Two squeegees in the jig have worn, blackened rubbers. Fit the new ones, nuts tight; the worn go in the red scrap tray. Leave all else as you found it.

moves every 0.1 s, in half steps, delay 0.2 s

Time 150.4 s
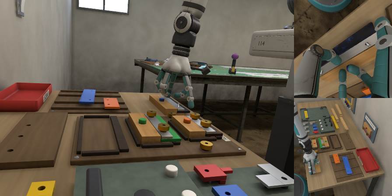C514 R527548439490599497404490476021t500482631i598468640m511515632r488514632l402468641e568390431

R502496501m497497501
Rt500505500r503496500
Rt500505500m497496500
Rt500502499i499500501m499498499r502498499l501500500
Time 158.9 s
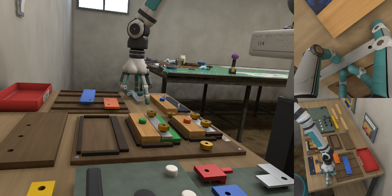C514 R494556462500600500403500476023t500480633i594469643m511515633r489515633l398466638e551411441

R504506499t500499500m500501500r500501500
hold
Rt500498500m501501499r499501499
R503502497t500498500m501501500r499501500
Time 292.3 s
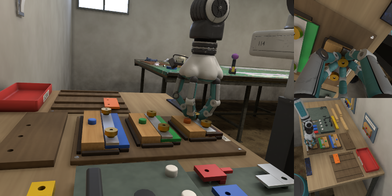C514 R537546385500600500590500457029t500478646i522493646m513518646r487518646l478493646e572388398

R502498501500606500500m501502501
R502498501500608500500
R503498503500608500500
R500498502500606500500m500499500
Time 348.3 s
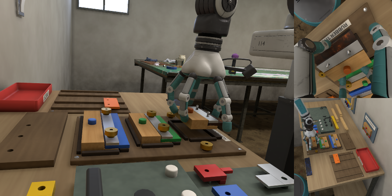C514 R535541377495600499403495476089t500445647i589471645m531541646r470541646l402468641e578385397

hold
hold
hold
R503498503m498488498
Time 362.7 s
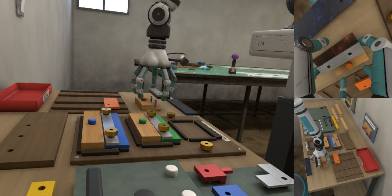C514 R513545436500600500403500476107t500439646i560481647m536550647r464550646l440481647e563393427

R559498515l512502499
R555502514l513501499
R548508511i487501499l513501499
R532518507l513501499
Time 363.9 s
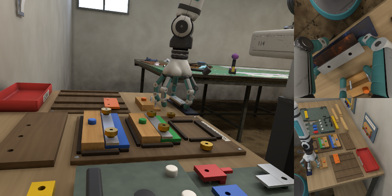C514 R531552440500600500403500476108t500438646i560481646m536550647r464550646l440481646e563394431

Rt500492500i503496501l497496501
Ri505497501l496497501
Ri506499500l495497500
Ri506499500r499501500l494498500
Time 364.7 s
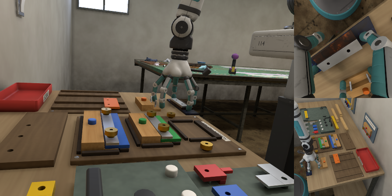C514 R531553440500600500403500476133t500426647i569476647m543560647r456560647l431475647e564394431

Rl499501500
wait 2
R502486501
R502474501
R502464501
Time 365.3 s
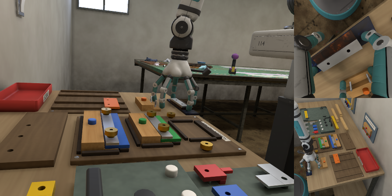C514 R531552440500600500403500476133t500426647i571477647m543560647r456560647l428477647e564393431

R502458500
R502448500
R502448500
R502466501
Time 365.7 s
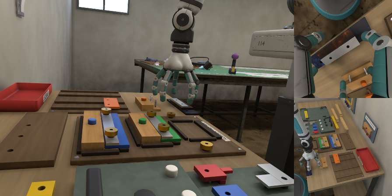C514 R531546440500600500403500476133t500426647i571477647m543560647r456560647l428477647e569389430

hold
hold
hold
hold
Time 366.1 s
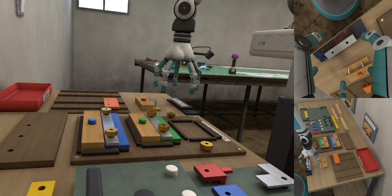C514 R531538440500600500403500476133t500426647i571477647m543560647r456560647l428477647e575385428

Ri501500500
Rt500497500i507498499m502503500r499502500l494498499
Rt500492501i517495497m505507501r496506501l480493495
Rt500488500i530491490m507510500r493510500l472491491
Rt500490501i530491488m507510500r493510500l467489485
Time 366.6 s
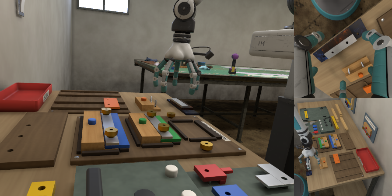C514 R531539440500600500403500476139t500422647i577475646m546563647r455563647l422475646e575385428

Rt500492499i522493488l476492486
Rr498503500
Ri507497494
Rl497499497
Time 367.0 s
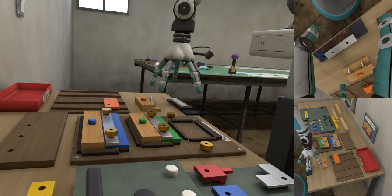C514 R531539440500600500403500476158t500411647i607465634m553573647r447573647l389464631e575385428

R500498500t500503501i504499497m499498500r501499500l497499497
R498498499t500506501m497496500r503496500
R494498499t500509500m495493499r505493500
R491500498t500510500m494492500r506492500
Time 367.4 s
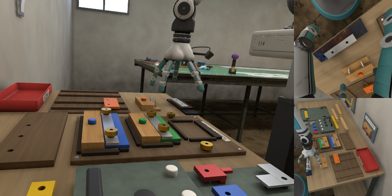C514 R531538440500600500403500476158t500413647i612464629m551571647r449571647l390464631e575385428

R489500498t500509499m494492499r506491499
R489500496t500507500m494492500r506491500
R487498497t500506500m494491500r506491500
R487498497t500505500m494491500r506491500
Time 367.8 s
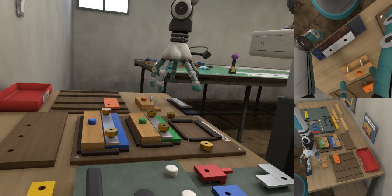C514 R529539439500600500403500476136t500424647i613464629m545562647r455561647l390464631e574385428

R485500497t500506500m493491500r507491500
R485500497t500507500m493491500r507491500
R483500496t500508500m493491500r507491500
R483500496t500508500m493491500r507491500
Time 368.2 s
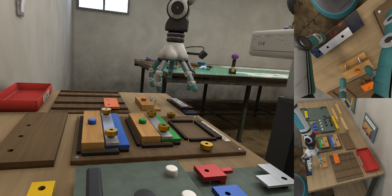C514 R525539438500600500403500476112t500432647i613464629m536550647r464550647l390464631e572387427

R481500496t500508500m493491500r507490500
R478500495t500508500m493490499r507490499
R478500495t500508500m493490495r507490494
R478498495t500509500m493490491r507490490
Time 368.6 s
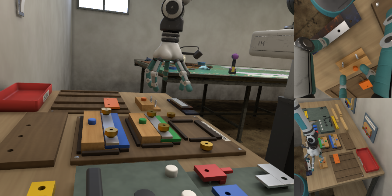C514 R520539437500600500403500476087t500442647i613464629m528539647r472539647l390464631e570388427

R478500495t500510500m496495494r503495494
R478500495t500511497m498496494r502497495
R480500494t500511493m499498497
R481498496t500511490r501499498
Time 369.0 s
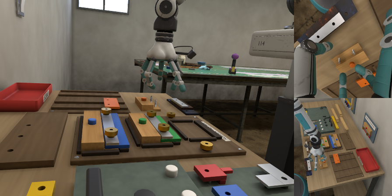C514 R516539436500600500403500476065t500452647i613464629m522530639r478530639l390464631e568389426

R481500496500502500500t500502501i499500501m498498498r502498498l498499498
R483500496t500501499i500499500m500500499r500500499
R485500495t500502497
R485500497t500505496i499500501m499498499r501498499l499500499
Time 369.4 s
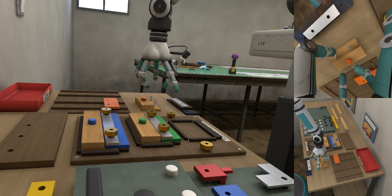C514 R511540435500600500403500477055t500462641i612464629m520528636r480528636l389464631e566391426

R485500497t500501498i500501500m500500501r500500501l498499498
R487500497t500500499
R489500496i501500499m501501501
R489502498t500500499i503499497l499500499
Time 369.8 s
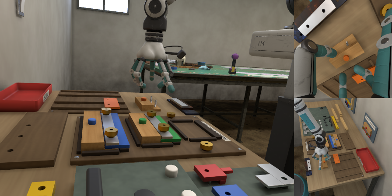C514 R507540434500600500403500477053t500465637i611464631m520527636r480528636l388464630e563393425

R491502498
R491502498i503499497
R494502499i502499498l498500498
R496504499
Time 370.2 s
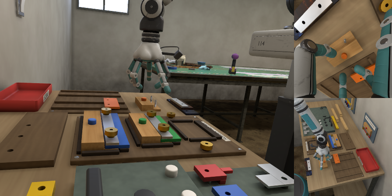C514 R504541433500600500403500477054t500465637i612464630m521528637r479528637l389464631e562394425

R496504499l497499497
R498506500
R500506502
R502508501
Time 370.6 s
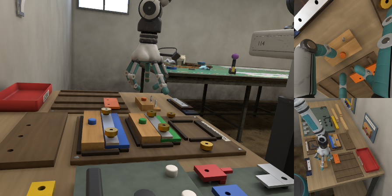C514 R503542433500600500403500477054t500465637i613463629m521528637r479528637l389464631e561395425

R502508501i499500500
hold
hold
Ri504499497
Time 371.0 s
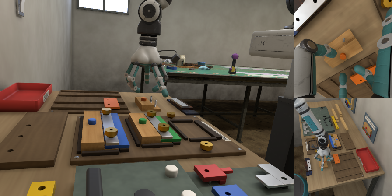C514 R503544433500600500403500477054t500465637i611464631m521528637r479528637l388464630e559396425

Ri504499496
R502502500
R500514500i501500499
R500528500
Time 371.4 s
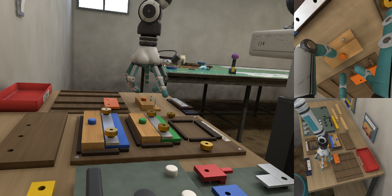C514 R503544433500600500403500477054t500465637i612463630m521528637r479528637l388464630e559396425

R500536500
R502536500
R502534500
R502528500
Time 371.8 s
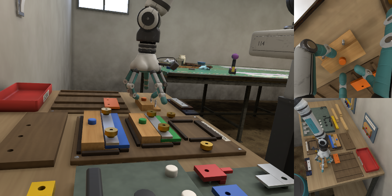C514 R503551433500600500403500477054t500465637i613463629m521528637r479528637l388464630e555401426

R502516500
hold
R500500502
Rt500502498m499499498r501499498l499500499
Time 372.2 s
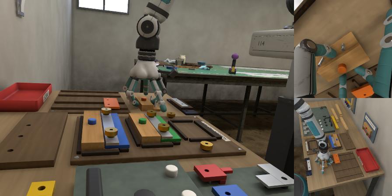C514 R503555433500600500403500477054t500465636i613463629m521528637r479528637l388464630e552404426

Rt500505497m497497496r503496496
Rt500508497m495494496r505494496
Rt500510498m494492498r506492498
Rt500498501i499500501m500499499r500499499
Rt500500498i496501504m499499498r501498498l501500500
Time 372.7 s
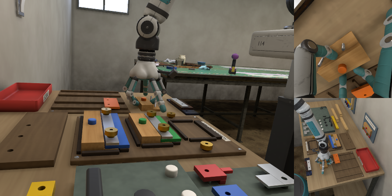C514 R503555433500600500403500477046t500470633i613463629m518525633r482525633l389464631e552404426

Rt500504496i494502505m498497496r502497496l504501503
Rt500506496i494502505m498497497r502497497l506502505
R502496500t500506496i494502505m498496498r502496498l505501504
R502486500t500508496i494502505m497494498r503494498l503501502
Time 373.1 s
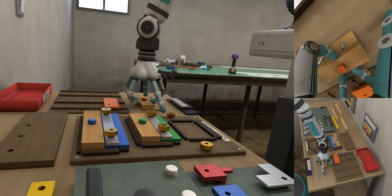C514 R503555433500600500403500477042t500470633i608465633m516523632r484523632l394466636e552404426

R502474500i494502505l502500501
R500464502i494502504
R502456501i495502503l499500499
R504454499
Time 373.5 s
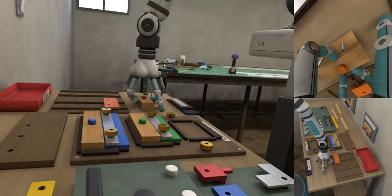C514 R503552433500600500403500477041t500471632i602467638m516523632r484523633l402468641e555401426

R505458495i495502503l497499498
R509468479i494502503m498494497
R518478463500500498500
R530488444499500496500i496501502m498493497r502493497
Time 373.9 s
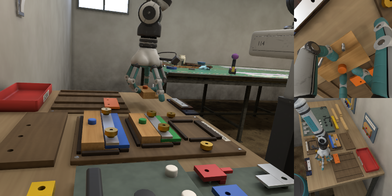C514 R503544433500600500403500477041t500471632i597469641m516523633r484523633l404469643e559396425

R536494428497498497500i496501502
R542498416497498497500
R543500412499500496500
R545500411499500494500
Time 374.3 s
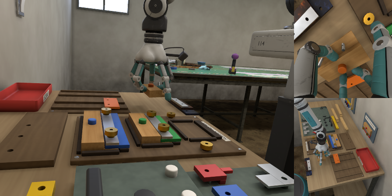C514 R509541421502600499403502477041t500471632i591470644m516523633r484523633l402468642e563393419

R545500411
R545500411497500497500
R543500412497500495500
R542500416
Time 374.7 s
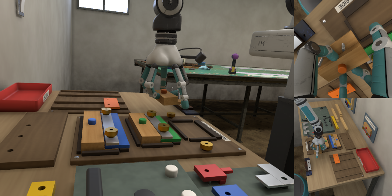C514 R518542401505600499403505476040t500471633i589471645m516523633r484523633l402468642e566391409

R537500423497500497500t500507496m499493496r501493496
R531502439497500497500
R524508455499500496500
R514518472
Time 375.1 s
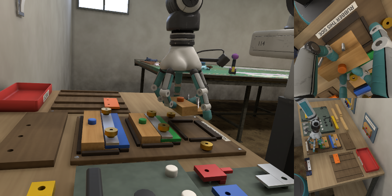C514 R527542381508600498403507476040t500471633i589471645m516523633r484523633l402468642e569390398

R507524488
R503516497
hold
R500498502498500500500
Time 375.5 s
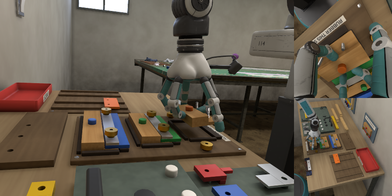C514 R530546375509600498403509476040t500471633i589471645m516522632r484522633l402468642e567393394

hold
hold
Rm500493497r500493496
hold
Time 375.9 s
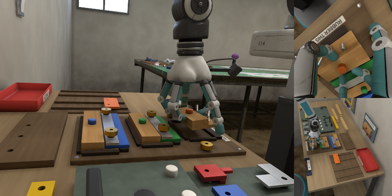C514 R530547375509600497403508476040t500471633i589471645m516522632r484522633l402468642e566393394

R501498504
hold
hold
hold
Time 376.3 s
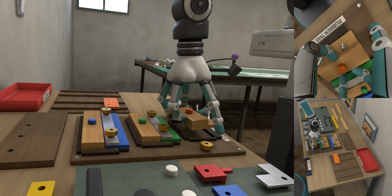C514 R530547375509600497403508476040t500471633i589471645m516522632r484522632l402468642e566393394

R501508504499500502500
R501518504
R501518504m501493497r499492497
R500514502
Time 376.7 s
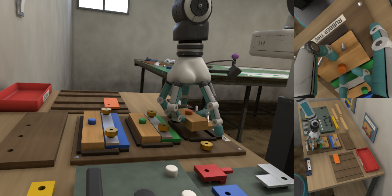C514 R530548375508600497403507476040t500471633i589471645m516522632r484522632l402468642e566394394

R500508502
R500504502
R497500505
R496498507
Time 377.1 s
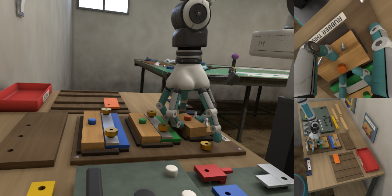C514 R529551375508600497403507476041t500470633i589471645m516522632r483522632l402468642e563396393

R494498508
R495500505
R497500503499500504500
R499500502500500508500
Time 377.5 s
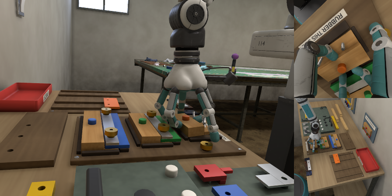C514 R528552376508600497403507476041t500470633i589471645m517522632r484522632l402468642e563396394

R500502502502500510500
R502504501502500510500
R502502501502500510500
R504502501502500508500
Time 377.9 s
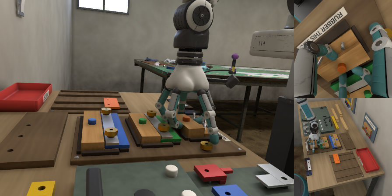C514 R528552376503600498403503476041t500470633i589471645m517521632r484521632l402468642e563396393

R504500499
R504500499500500502500t500506497m500496498r500496498
Rt500502499m500498499r500498499l499500500
R502498501t500499500m501500500r500501500
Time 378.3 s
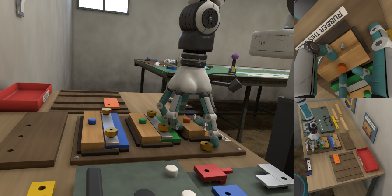C514 R529553376499600499403498477041t500470633i589471645m517521632r484522632l402468642e564396392

R503496503m501500500
R503494503t500499500m501501500r499501500
Rt500499500m501501500l501500501
Rt500497502m502503500r497502500l500500501
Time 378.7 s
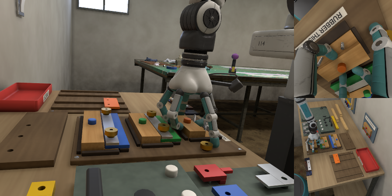C514 R529553376499600499403498477043t500468633i589471645m518522632r484523633l402468641e565395392

R500498502t500495505i508497496m504506505r496506505l495498497
Rt500496504i513496492l492497494
Rt500499501i516495490m502504504l491497493
Rt500501499i513496491
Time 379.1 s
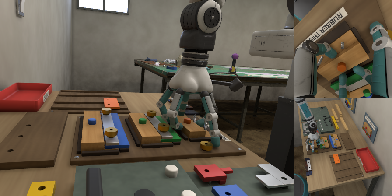C514 R529552376498600499403498476054t500464637i595469642m521527636r480527636l399467639e565395392

R500496502i511496492l495499496
R502488501i508497494m500501500
R502472501t500499501l496499497
R505458503l496499496
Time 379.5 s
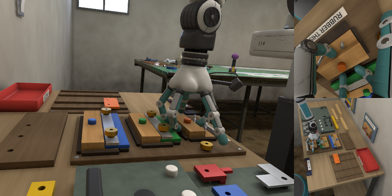C514 R529552376498600499403498476055t500465636i609465633m521528637r479529637l393465635e565395392

R514454505i501500499l496499496
R525456509500500498500
R536466512501500498500i502500498l498499498
R540478513
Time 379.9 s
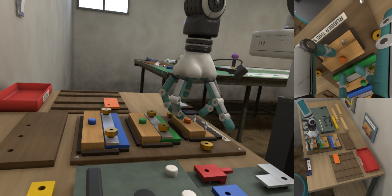C514 R531544376498600499403498476056t500464637i611464631m521529637r479529637l391465633e571390395

R529488510501500498500i503499497
Rl496499496
R502498501
hold
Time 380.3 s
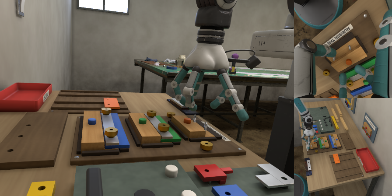C514 R537539378500600500403500476056t500464637i611464631m521529637r479529637l392465633e577385397

R497498505t500499502m501501502r499502502
R481500517
R460500530
R439500545
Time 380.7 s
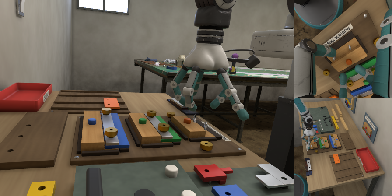C514 R536540379500600500403500476058t500463639i612464630m522530639r478530639l391465633e577385397

R427502556
R418502561
R414502564500502502500
R411500566500502502500
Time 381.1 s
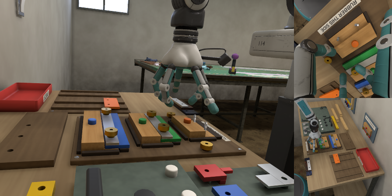C514 R520540390501600500403500476059t500463639i612464630m522530639r478530639l391465633e569389403

R411500566
R412500564500502500500
R412502564
R412502564
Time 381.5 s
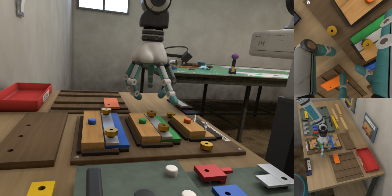C514 R501541404501600499403500478059t500463639i612464630m522530639r478530639l391465633e560395410

R416502561
R429500554
R441502545500502502500
R458506531
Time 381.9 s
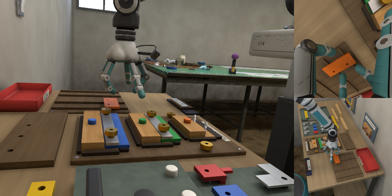C514 R483541417501600499402501478059t500463639i612464630m522530639r478530639l391465633e552404417

R474510519
R490506509
hold
hold
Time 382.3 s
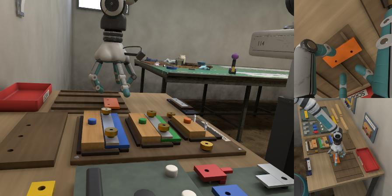C514 R476543422500600499402500479059t500463639i612464630m522530639r478530639l391465633e548408419

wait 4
R502498500
hold
hold
hold
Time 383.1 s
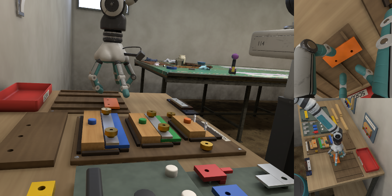C514 R476543421500600500402500479059t500463639i612464630m522530639r478530639l391465633e548408419

R502512501
R502526501
R502534501
R500532502
R502528501
